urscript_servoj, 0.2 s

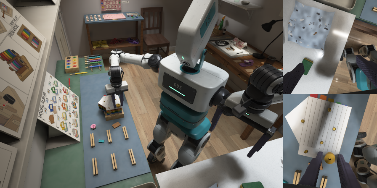R joints 53 75 -45 135 -90 104 167, 312 -307 118, -1 -1 -100, -94 35 0, 36. L joints 12 135 21 106 -36 103 -153, 287 334 403, 0 0 -100, 0 -100 0, 128. Torso joints 380. Base. Camera 767 374 912, -53 -54 -65, -73 68 3
servoj([0.9311, 1.3023, -0.7820, 2.3489, -1.5683, 1.8116, 2.9154]) # right
rq_move(182) # right
servoj([0.2031, 2.3628, 0.3633, 1.8515, -0.6245, 1.7925, -2.6717]) # left
rq_move(0) # left
set_torso([0.380])
set_base([0.000, 0.000, 0.0000])

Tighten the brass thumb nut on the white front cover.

servoj([0.9286, 1.3021, -0.7792, 2.3513, -1.5704, 1.8121, 2.7163]) # right
set_base([0.000, 0.000, 0.0004])
